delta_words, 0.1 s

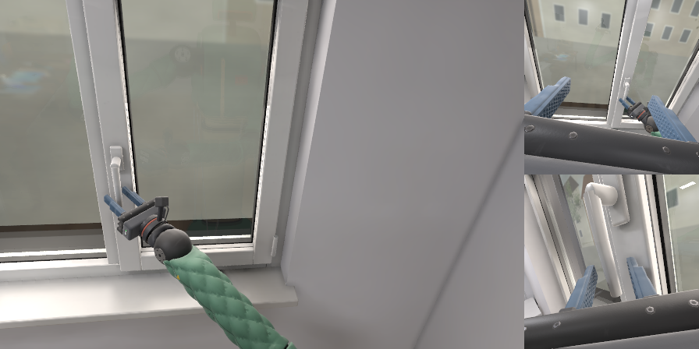R -315 602 816, -78 -24 58, 60 0 80, 43. L -393 304 386, -8 7 99, 99 9 7, 110. Camera 1980, 5 53 85, 100 -9 0

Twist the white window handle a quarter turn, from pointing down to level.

R left 4 up 2 away 2 tipaway 0 L right 0 tipaway 0
